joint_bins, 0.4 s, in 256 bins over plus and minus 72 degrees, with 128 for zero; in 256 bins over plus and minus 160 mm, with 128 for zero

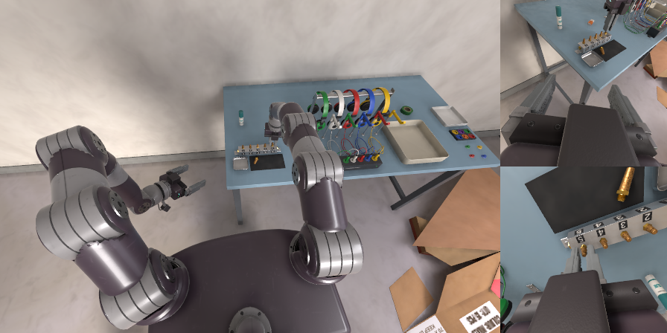R joints 5 71 18 39 -1 47 -171, 622 -243 62, 8 -1 -100, 25 97 1, 14. L joints 22 40 38 106 -71 -65 -7, 444 137 149, 56 -69 -45, -79 -62 -3, 94. Torso joints 781. Camera 12 -12 843, 53 -10 -84, -18 -98 0

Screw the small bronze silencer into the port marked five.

128 127 129 129 128 126 203 0 128 128 128 128 128 128 128 255 128
